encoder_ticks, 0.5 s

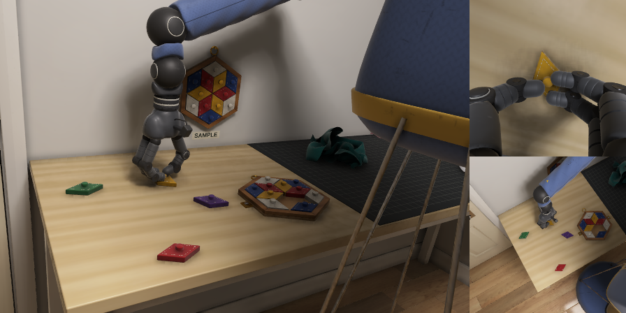R joints 81 15 -111 96 -68 -11 80, 676 42 815, 1 0 -100, -1 100 0, 4, tips 0 -16 158, 15 13 160, -15 9 159. Torso joints 832. Base. Camera -49 601 1216, 62 -71 -34, -72 -69 12
2974,2218,784,3139,1279,1919,2955,4,0,-16,158,15,13,160,-15,9,159,832,0,0,2048

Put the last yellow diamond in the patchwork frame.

2990,2229,796,3170,1260,1925,2974,0,0,-12,157,15,8,158,-15,8,158,832,0,0,2048
